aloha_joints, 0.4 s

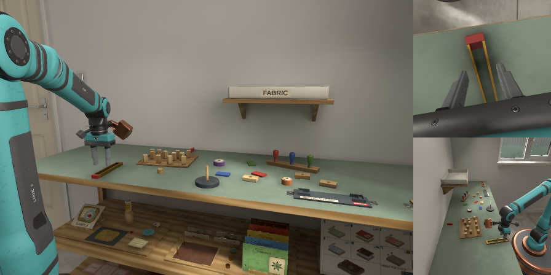R joints -16 -7 119 0 68 15, 539 137 851, 0 0 -100, -1 100 0, 46. Base. Camera -366 -519 1163, 95 22 -20, 23 -97 -1
[-0.277, -0.130, 2.076, 0.003, 1.187, 0.270, 0.42, 0.000, 0.000, 0.000]

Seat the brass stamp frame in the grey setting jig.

[-0.275, -0.130, 2.089, 0.001, 1.178, 0.267, 0.42, 0.000, 0.000, 0.000]
